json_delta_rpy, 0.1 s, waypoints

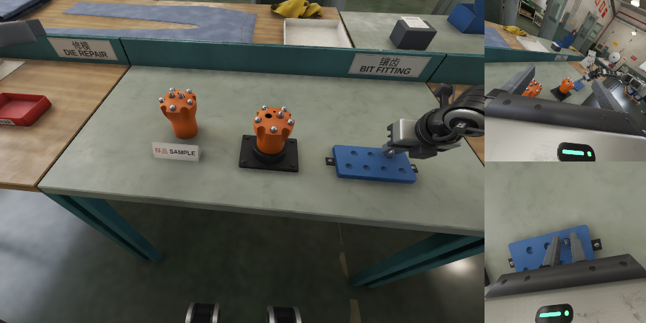R 484 -355 41, 43 -4 -90, -10 -100 0, 20. L 411 294 329, 56 -82 -7, -78 -56 27, 110. Base. Camera 115 3 450, 61 2 -79, 4 -100 0

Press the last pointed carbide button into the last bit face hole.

{"right": {"position": {"x": 0.0, "y": -0.1, "z": -0.2}}, "left": {"position": {"x": 0.0, "y": 0.0, "z": 0.1}}, "base": {"forward": 0.1, "left": 0.0, "turn_left": 0.0}}
